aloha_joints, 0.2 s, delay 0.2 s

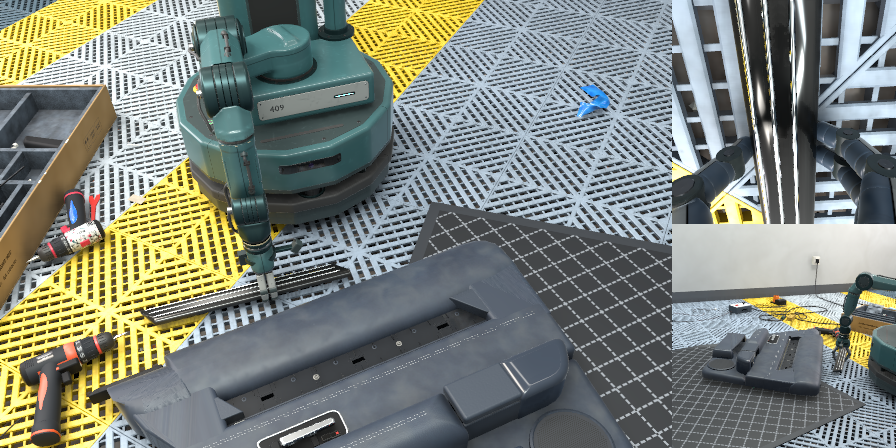R joints 74 -71 76 95 2 8 -6, 410 -151 19, 2 0 -100, 100 0 2, 40, tips 0 -27 122, 10 27 123, -10 27 123. Torso joints 21. Camera 1349 -188 1049, -72 15 -68, 26 96 -6
[1.289, -1.231, 1.319, 1.661, 0.043, 0.138, -0.103, 0.38, 0.000, -0.027, 0.122, 0.010, 0.027, 0.123, -0.010, 0.027, 0.123, 0.021]

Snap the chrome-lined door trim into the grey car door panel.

[1.327, -1.274, 1.123, 1.788, 0.029, 0.206, -0.083, 0.24, 0.000, -0.010, 0.117, 0.010, 0.012, 0.120, -0.010, 0.012, 0.119, 0.022]
